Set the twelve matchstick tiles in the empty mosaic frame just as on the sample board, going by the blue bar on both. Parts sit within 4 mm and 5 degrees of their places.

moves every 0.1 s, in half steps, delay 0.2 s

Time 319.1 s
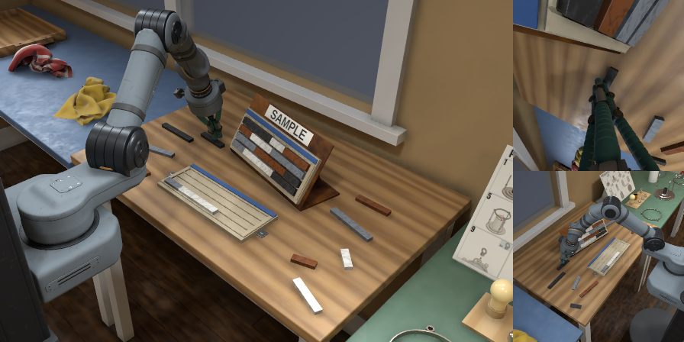C534 R470709610517593534529528409002e446603542

R500476498498500500540
R500460502496500503540
R498456502491502506540
R498472502483504507539
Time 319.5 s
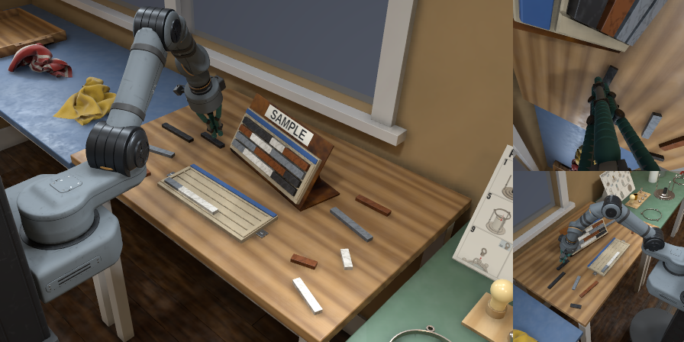C534 R470706610516593533529527408011e445602541

R497492505479504510500
R495504505476504513500
R495506505474504513500
R494512503475506511500
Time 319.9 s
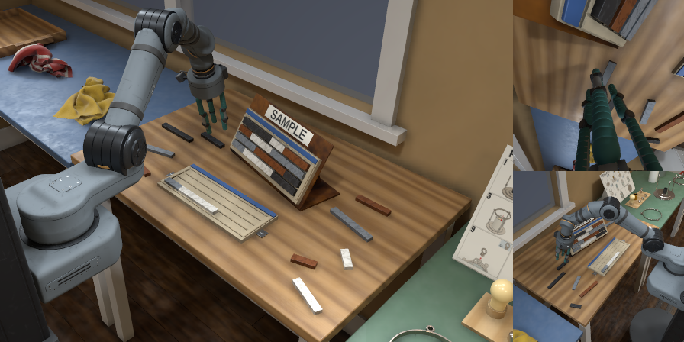C534 R469701611509598518525515404051e446606545

R494518503479506510500
R496518503485504509500
R498514500489502506500
hold
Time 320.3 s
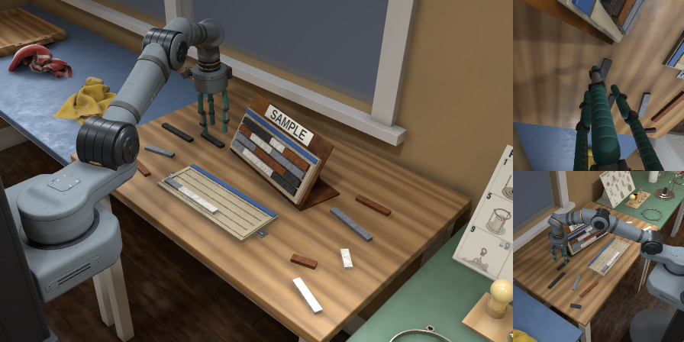C534 R468703611501600503521503402054e447618553

R498502500
hold
hold
hold
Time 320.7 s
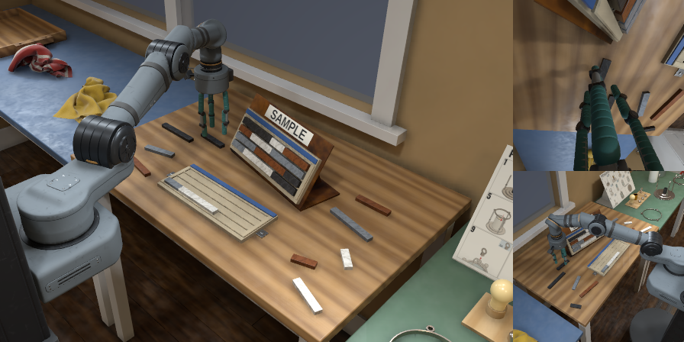C534 R467705611500600500521500402054e447627557

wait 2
R498512502
R497522505
R497526505
R498522502
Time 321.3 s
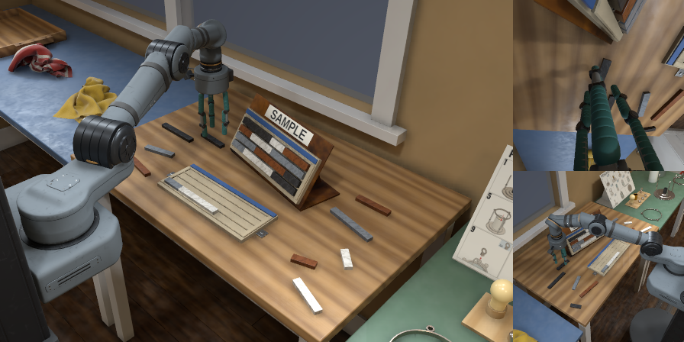C534 R468706611500600500521500402054e447627557

R500516500
R500510500
R500506500
hold
